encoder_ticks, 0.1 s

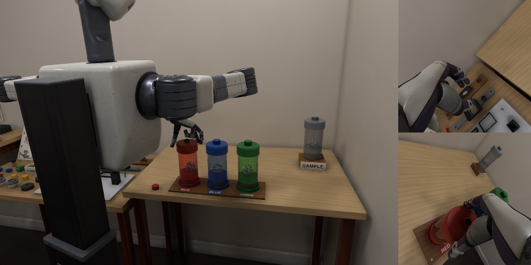R joints 89 11 -102 120 66 -113 150, 406 -26 1012, 0 0 -100, 74 -67 0, 96, tips 15 -13 123, 24 104 125, 6 106 125, -10 40 62, -21 39 56. L joints 118 91 -115 125 69 -62 38, 467 390 1093, 1 0 -100, -100 0 -1, 32, tips 15 -24 124, 24 -70 125, 6 -70 125, -10 -40 66, -22 -39 60. Torso joints 771. Base. Camera -494 -608 1391, 83 48 -30, 48 -87 -5
3064,2172,893,3417,2795,762,3756,96,15,-13,123,24,104,125,6,106,125,-10,40,62,-21,39,56,3395,3087,740,3468,2833,1340,2485,32,15,-24,124,24,-70,125,6,-70,125,-10,-40,66,-22,-39,60,771,0,0,2048

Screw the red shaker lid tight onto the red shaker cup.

3113,2246,837,3523,2659,919,3512,96,15,-12,123,24,105,125,6,105,125,-10,40,64,-21,39,58,3394,3087,739,3469,2831,1340,2487,31,15,-24,124,24,-70,125,6,-71,125,-10,-40,66,-21,-39,60,772,0,0,2048
